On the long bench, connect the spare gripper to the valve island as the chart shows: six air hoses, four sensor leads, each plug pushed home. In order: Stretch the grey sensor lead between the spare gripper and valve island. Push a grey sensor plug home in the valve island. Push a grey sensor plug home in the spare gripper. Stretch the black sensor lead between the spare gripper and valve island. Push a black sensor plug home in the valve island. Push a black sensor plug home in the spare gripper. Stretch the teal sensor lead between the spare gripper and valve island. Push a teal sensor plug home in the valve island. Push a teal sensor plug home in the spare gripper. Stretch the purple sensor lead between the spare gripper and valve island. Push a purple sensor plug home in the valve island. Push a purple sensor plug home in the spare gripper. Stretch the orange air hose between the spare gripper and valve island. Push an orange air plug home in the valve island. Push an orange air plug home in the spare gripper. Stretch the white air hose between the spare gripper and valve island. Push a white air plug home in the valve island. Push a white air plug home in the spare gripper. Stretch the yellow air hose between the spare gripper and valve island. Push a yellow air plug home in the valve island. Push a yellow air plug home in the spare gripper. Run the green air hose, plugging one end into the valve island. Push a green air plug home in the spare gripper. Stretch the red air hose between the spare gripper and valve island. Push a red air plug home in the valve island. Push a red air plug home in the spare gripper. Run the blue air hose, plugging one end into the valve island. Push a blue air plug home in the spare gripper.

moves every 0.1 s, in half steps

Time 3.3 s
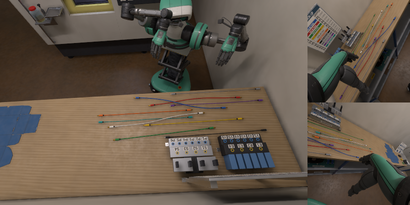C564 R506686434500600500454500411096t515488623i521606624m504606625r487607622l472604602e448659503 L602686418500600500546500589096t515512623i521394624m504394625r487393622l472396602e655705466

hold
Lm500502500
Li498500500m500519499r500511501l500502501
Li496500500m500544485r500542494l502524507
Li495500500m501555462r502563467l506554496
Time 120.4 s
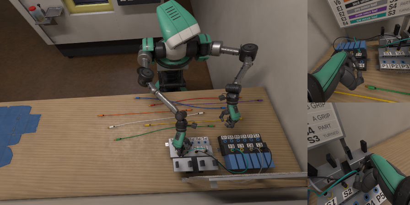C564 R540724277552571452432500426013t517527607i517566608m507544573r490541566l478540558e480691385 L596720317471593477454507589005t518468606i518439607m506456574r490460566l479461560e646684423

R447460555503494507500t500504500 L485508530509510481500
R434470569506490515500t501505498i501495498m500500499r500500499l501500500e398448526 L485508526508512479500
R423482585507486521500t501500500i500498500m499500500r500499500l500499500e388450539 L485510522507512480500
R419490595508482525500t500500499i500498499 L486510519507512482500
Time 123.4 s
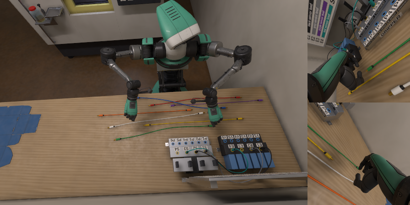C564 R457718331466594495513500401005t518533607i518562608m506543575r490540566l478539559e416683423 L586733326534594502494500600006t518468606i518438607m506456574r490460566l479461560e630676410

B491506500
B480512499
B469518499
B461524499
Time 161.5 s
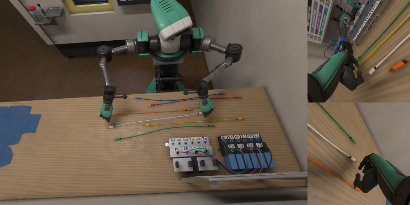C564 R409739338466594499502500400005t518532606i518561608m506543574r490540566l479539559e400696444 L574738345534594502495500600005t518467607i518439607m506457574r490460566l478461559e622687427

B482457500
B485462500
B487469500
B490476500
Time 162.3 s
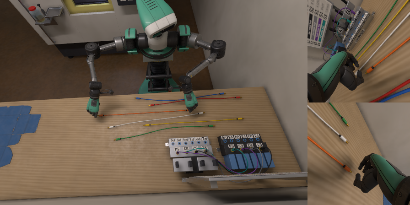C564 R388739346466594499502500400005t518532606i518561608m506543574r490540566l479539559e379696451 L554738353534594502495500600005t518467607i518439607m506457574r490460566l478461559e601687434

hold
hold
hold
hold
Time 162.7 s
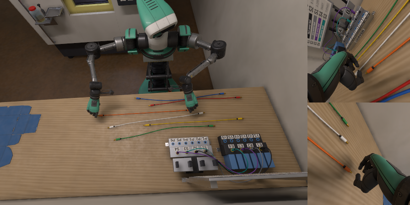C564 R389738346466594499502500400005t518532606i518561608m506543574r490540566l479539559e379696451 L554738353534594502495500600005t518467607i518439607m506457574r490460566l478461559e601687434

hold
R516506497500498515500 L491508499500500485500
R529512496500496530500 L480514498500502470500
R536516493499496538500 L471518497501502462500
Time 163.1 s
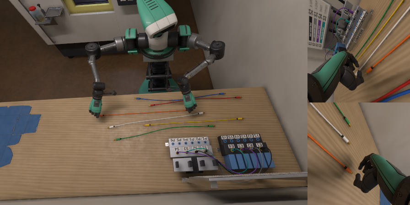C564 R391740345457590499503500400005t518532606i518561608m506543574r490540566l479539559e380696449 L553740352543590502496500600005t518467607i518439607m506457574r490460566l478461559e597686431

R535516491497496538500 L472520497503502462500
R538516492497496538500 L473520498503502462500
R535514496498496536500 L476518499502502464500e437494468
R523508499499496524500 L485510500501500476500
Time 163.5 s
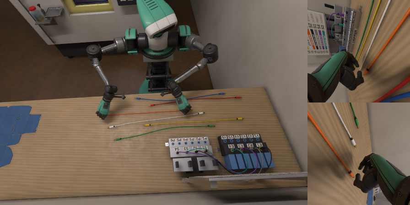C564 R398742344435576496506499400005t518532606i518561608m506543574r490540566l479539559e384695443 L548744352565576502497499600005t518467607i518439607m506457574r490460566l478461559e585685424

hold
hold
hold
hold
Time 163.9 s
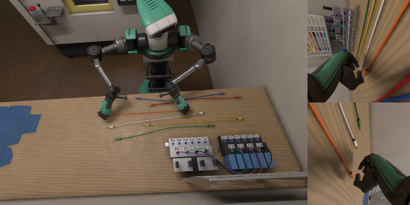C564 R399743344432573495507500400005t518532606i518561608m506543574r490540566l479539559e385695442 L548744352568573502497500600005t518467607i518439607m506457574r490460566l478461559e583685423

hold
R500520500 L498520501
R501538502500498500500 L499540503
R501544502500496500500 L501546502500502500500
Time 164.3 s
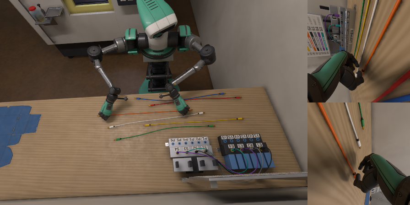C564 R399748344432573495508500400005t518532606i518561608m506543574r490540566l479539559e385696442 L547749352568573502497500600005t518467607i518439607m506457574r490460566l478461559e582687422

R499534503t500503500i500497500 L502534499t500497500i500502501
R499522503t500505500i500495500 L500520500t500495500i501504501
R501510502i500495500 L498510501i501505500
R500502500i501495500 L498504501i501506500
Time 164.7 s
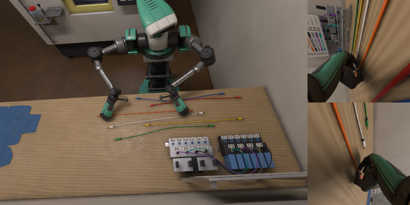C564 R399752344432573494509500400000t518537606i518557608m506543574r490540566l479539559e385698442 L547752352568573502498500600000t518463607i519443608m506457574r490460566l478461559e582689422

Ri501495500 Li500505500
Rt500501500i501495500 Lt500499500i500505500
Rt500502500i501495499 L501504502t500498499i501506499
Rt500503500i501494499 Lt500496500i501506499
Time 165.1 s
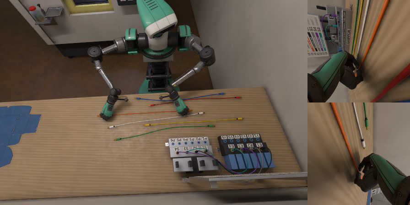C564 R399751344432573494509500400000t518537607i519555609m506543574r490540566l479539559e385698442 L547752352568573501498500600000t518463607i519445609m506457574r490460566l478461559e582689421

Rt499505500 Lt500498499i501503499
Rt500503498i500495497 Lt500491495i501509495m500500498r500500499l500500499
Rt501513492i502487491m500500498r500500498l500500498 Lt502483489i503516488m500500497r500500497l501500497
Rt502520486i504480485m500500497r500500497l501500497 Lt503478484i505521483m500500497
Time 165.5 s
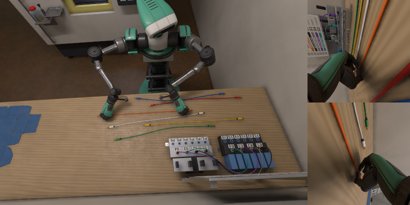C564 R399751344432573494509500400000t518538607i519554608m506543573r490540565l479539558e385698442 L547753352568573501498500600000t518462606i519446608m506457572r490460564l479461558e582689422

Rt503522485i505479484m500500497 Li505521485m500500497r500500497l501499497
R500500500m500500497r500500497l501501497 L500502500501500502500t503479485m500500497r500500497l501500498
R505484502502500484500m500500497r500500497 L494484502500500515500m500500497r500500497l500500498
R512462508502502464500m500500497l500500498 L488462507497498534500m500500497r500500497l500500498e541484524
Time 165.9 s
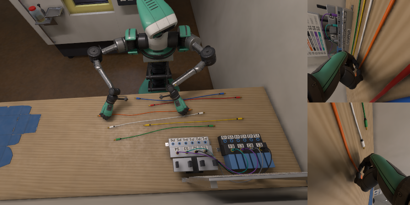C564 R399750344437578495509500400000t518538607i519553608m506543569r491540561l479540555e384698442 L546751352563578502498500600000t518462607i519447608m506457569r490460561l479461555e584689422

R518442512501504452500i505480485m500500497r500500497l500500498 L481444510496498547500t503479485m500500497r500500497l500500498e547480530
R522440515500504450500t502517489i504483489m500500497l500500498 L479440513498498551500t502483489i504516488m500500497l500499498
R524442516502504449500t501513492i503487492m500500497r499501497l500501498 L475442513498498551500i504517488m500500497r500499497l500499498
R531446517503504451500t500511494i502489493m500500497r499501497l500501498 L470444511498498551500t502487492i503513492m500500497l500499498
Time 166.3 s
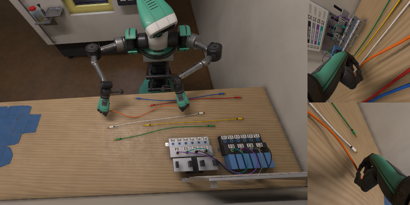C564 R405739347468595497506499400000t518538607i519553608m506543565r490541558l479540552e381696448 L540740355532595501496501600000t518462607i519447608m506456565r490459557l479459552e594686428

R536446519502504449500t501512493i503488493 L463444511497498549500t501489493i502511493
R538448523502504449500m500501498r500501499l500501499 L462444512497498549500m500499498r499499499l500499499
R542448523503504451500t501514492i503486491r500502499l500501499 L462446512497498549500
R548452521502504454500t502517490i504484489m500502499e494492516 L465450510498498546500m500499499r499498499e528504519
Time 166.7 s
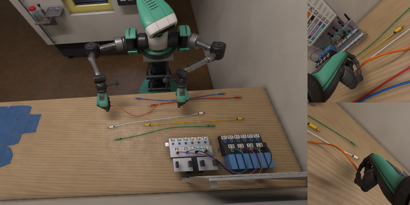C564 R415728352502600499502499400000t518538607i519553609m506544563r490542556l478542551e379696453 L531729357498600499494501600000t518462607i520447608m506456562r490458556l478458551e600688433

R555456516502506458500t502519488i504482487 L479456507498498542500m500499500e524500520
R562462513502504464500 L491460504498498536500e524506520
R574468505503504471500t501514491i503486491m500500499r500501499 L506466499497498529500e526512521
R582472500501504476500t500511493i502489493 L517472495498498525500
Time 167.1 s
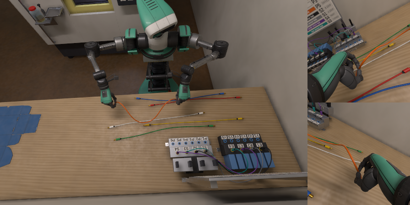C564 R429721354525597500499500400000t518538607i519553609m506545562r490543555l478542551e379694453 L529721357475597498493500600000t518462607i520447608m506455562r490457556l478458551e605689437

R593478493499504483500 L535476490499498518500
R600482490500504489500t501513492i503487491m500500501 L547482489501498513500
R609486486499504494500t500511494i501489493 L557486486501496506500
R612488483500504496500e544468446 L564490481500496504500
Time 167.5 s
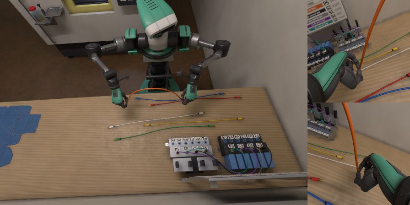C564 R451718352532595499496500400000t518538607i519553608m506545562r490543555l478542551e384691445 L539717355467594497490500600000t518462607i520447608m506455562r490457556l478458551e610691441

R614488482498502496500e549468447 L566490481499496503500
R612488483498504496500e557466445 L568490482499496503500
R614490482 L566490483499496503500
R614488482498504496500 L566490483
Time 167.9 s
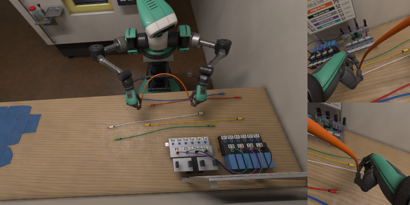C564 R474715348534594498494500400000t519538607i520553609m506545563r490543555l478542550e395684434 L552715350465594496488500599000t518462607i520447608m506455562r490457556l478458551e613692445

R614490482t500512493i501488492r500500501 L566490483501496502500
R614490482498504496500 L566490483501496502500
R614488482499504498500 L566490483499496503500
R612488483499504498500t501514491i502486490 L566490483499496503500
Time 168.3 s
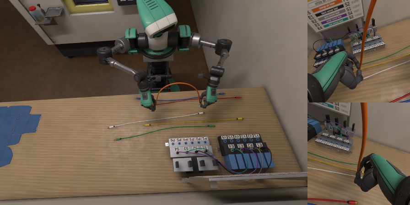C564 R497713344536593497492500400000t519538607i520553609m506545563r490543556l478542551e412681423 L566714346464593495485500599000t518462607i520447608m506455562r490457556l478458551e615694448

R613488484498504496500t501517490i502484489e597480467 L566488483499496503500
R610490483498504496500t501519488i503482487 L565490483500496500500e502494504
R576492489t502521486i504481486 L545492487500496500500
R533494495t503522485i505479484
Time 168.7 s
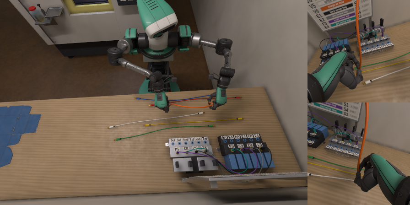C564 R516712341537593497490500401000t518538607i519553608m506545563r490543556l478542551e431677418 L577712343463593494483500599000t518462607i520447608m506455562r490457556l478458551e616694448

Rt503522484
Rt502519487i504482487r500500499
Rt501515490i503485490m500500499
Rt500511494i502489494l500501499
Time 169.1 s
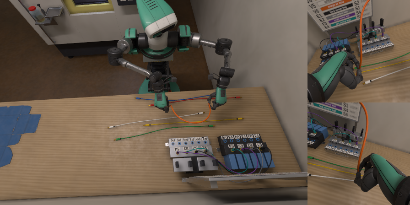C564 R516712341537593496489500401000t518538607i519553608m506545562r490543556l478542550e431678418 L576712343463593494483500598000t518462607i520447608m506455562r490457556l478458551e616694448

hold
R501498502i502489493l500500501 L501498502
Rl500499501
Rm500500501
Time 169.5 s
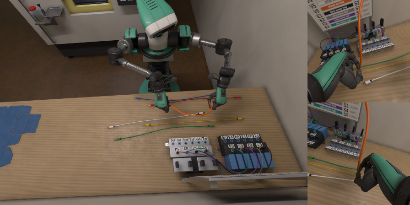C564 R516712341537593496489500401000t518538607i519553609m506545562r490543555l478542551e431678418 L577712343463593494483500598000t518462607i520447608m506455562r490457556l478458551e616694448

Rt501511493
Rl501500500
B501500500
B506503500
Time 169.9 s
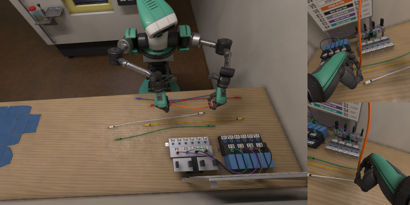C564 R516712341537593496489500401000t518537607i519553608m506545563r490543555l478542551e431678418 L577712343463593494483500598000t518462607i520447608m506455562r490457556l478458551e616694448

B514507500
B522511500
B527513500
B529515500
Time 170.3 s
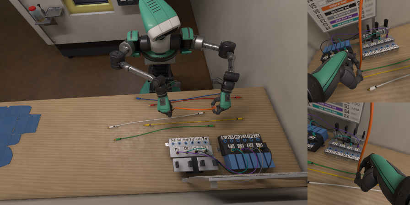C564 R521712331537593496489500401000t518537607i519553608m506545563r490543555l478542551e435678410 L582712334463593494483500598000t518462607i520447608m506455562r490457556l478458551e620694441

R500498500 B528514500
B524512500
B517509500
hold
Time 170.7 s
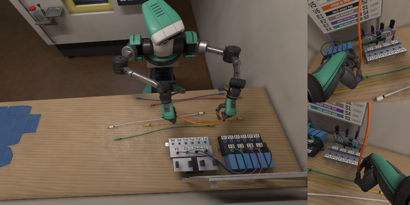C564 R526712323537593496490500401000t518537607i519553608m506545563r490543555l478542551e441677400 L587712325463593494483499598000t518462607i520447608m506455562r490457556l478458551e625694431

hold
hold
hold
hold
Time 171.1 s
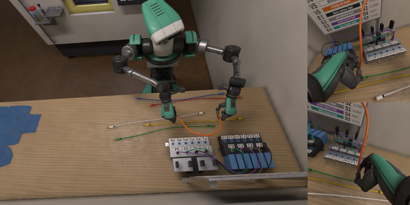C564 R525711324537593496489500401000t518537607i519553608m506545563r490543555l478542551e441677400 L586711326463593494483500598000t518462607i520447608m506455562r490457556l478458551e625694431

hold
hold
hold
hold
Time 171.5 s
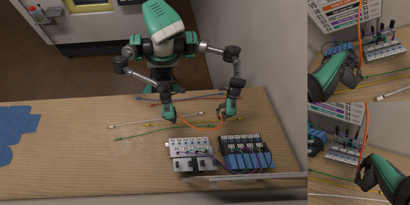C564 R526712323537593496489500401000t518537607i519553608m506545563r490543555l478542551e441678400 L586712325463593494483500598000t518462607i520447608m506455562r490457556l478458551e625694431

hold
hold
R500500500 L500500500
hold
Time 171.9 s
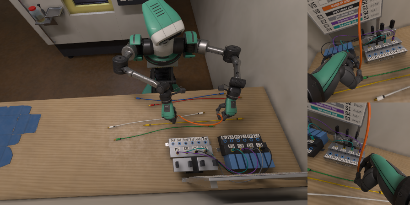C564 R526712323537593496489500401000t518537607i519553608m506545563r490543555l478542551e441678400 L586712325463593494483500598000t518462607i520447608m506455562r490457556l478458551e625694431

R506502499499502498500 L507502491499496503500
R527510497496510491500 L533512460496486510500
R548518495496518484500 L556520428492476517500
R555522492495522483500 L566526415489470520500
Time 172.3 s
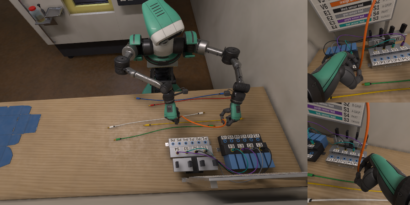C564 R532714322543590491481499402000t518537607i519553608m506545563r490543555l478542551e444678399 L593714315457589486472501596000t518462607i520447608m506455562r490457556l478458551e624695428

R552522489494522481500 L560526420487468521500t501486492i501513491
R539522485492524482500 L548526429487464521500t501484490i502515489
R528522484493526483500 L536522441487462521500t502482488i503517488
R517522478493528483500 L521522452486460519500t503480486i504519486e492506492
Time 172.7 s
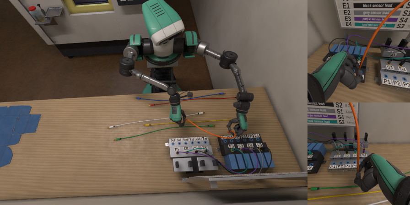C564 R540719318551583479465498406000t518537607i519553608m506545563r490543555l478542551e451680398 L602719301450580468449502586000t518462607i519447608m506455562r490457556l478458551e620698422

R509524475493530483500 L511524460486458519500t503478484i505520484
R503522471494530485500 L503524466488458518500
R502522473495528487500 L499522472489462515500
L499512483493476509500t503480486i504519486
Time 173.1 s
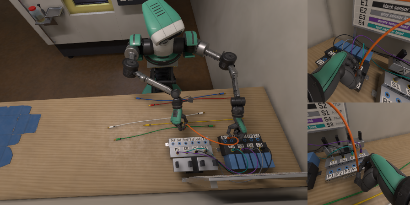C564 R541723312554577466447500415000t518537607i519553608m506545563r490543555l478542551e456683397 L603724293452571449428500569000t518462607i519447608m506455562r490457556l478458551e619699420

R500502496498506496500 Lt502484490i503515490m500500499r500499499l500499499
Lt501489493i502511493
hold
Ll500501500
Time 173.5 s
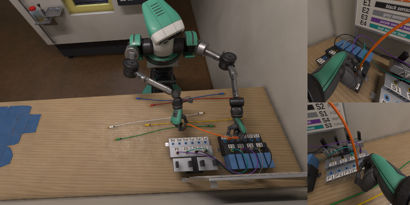C564 R541723312554576465446500416000t518537607i519553608m506545563r490543555l478542551e457683396 L603724293452571448426500568000t518462607i520447608m506455562r490457555l478457550e618700420

Lt501489494m500500501r500500501
Ll501501501
hold
hold
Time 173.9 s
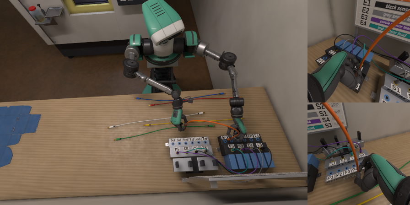C564 R541723312554576465446500416000t518537607i519553608m506545563r490543555l478542551e457683396 L603724293452571448427500568000t518462607i520447608m506455563r490457556l478458551e618700420

hold
hold
L495510498
L490520496
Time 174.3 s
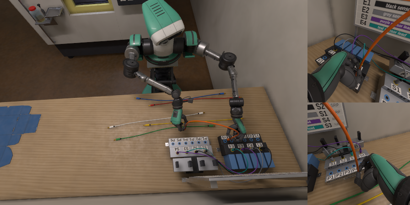C564 R541723312554576465446500416000t518537607i519553608m506545563r490543555l478542551e457683396 L602725293452571448426500568000t518462607i520447608m506455563r490457556l478458551e618700420

L490526496
L493524499
L497522499
L500518500
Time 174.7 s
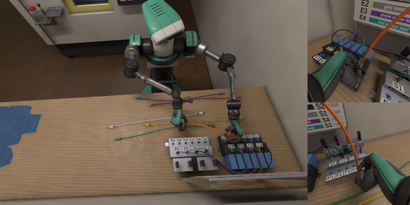C564 R541723312554576465446500416000t518537607i519553608m506545563r490543555l478542551e457683396 L601730292452571448427500568000t518462607i520447608m506455563r490457556l478458551e618702419

L501510502
Lt501488493i501512492
L500506500t501485492i502514491
Lt501483490i502516489
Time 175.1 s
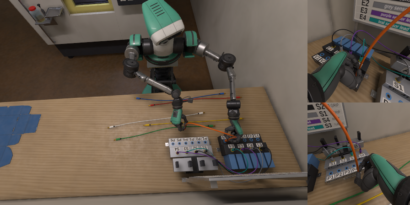C564 R541723312554576465446500416000t518537607i519553608m506545563r490543555l478542551e457683396 L601731292452571448427500568000t518462607i519447608m506455563r490457556l478458551e618702420

Lt502481488i503517487
Lt503480487i504519486
Lt503478485i504520484
hold
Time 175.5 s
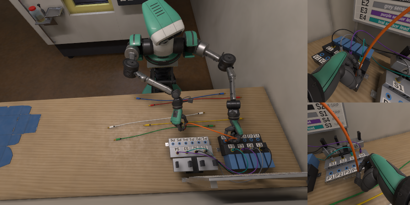C564 R541723312554576465446500416000t518537607i519553608m506545563r490543555l478542551e457683396 L601731292452571448427500568000t518462606i519447608m506455563r490457556l478458551e618702420

R500500500
L500510500
L500518500
L500526500
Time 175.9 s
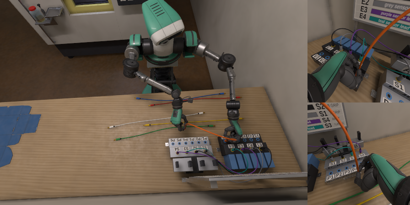C564 R541723312554576465446500416000t518537607i519553608m506545563r490543555l478542551e457683396 L601732292452570448427500568000t518462606i519447608m506455563r490457556l478458551e618702419

L501526497
L500532496
L499538494
L499538494
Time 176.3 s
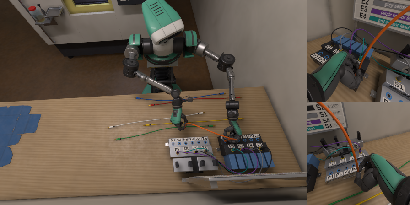C564 R541723313554576465446500416000t518537607i519553608m506545563r490543555l478542551e457683396 L600733292452570447427501568000t518462605i520447607m506455563r490457556l478458551e618703419

L500538496e498502496
hold
hold
hold
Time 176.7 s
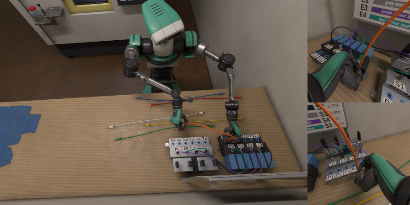C564 R541723313554576465446500416000t518537607i519553608m506545563r490543555l478542551e457684396 L600734292452570447427501568000t518462605i520447607m506455563r490457556l478458551e618703419

hold
L500528496
R497502488500502500500 L501520497
R493500483499506498500 L504514498i504520486
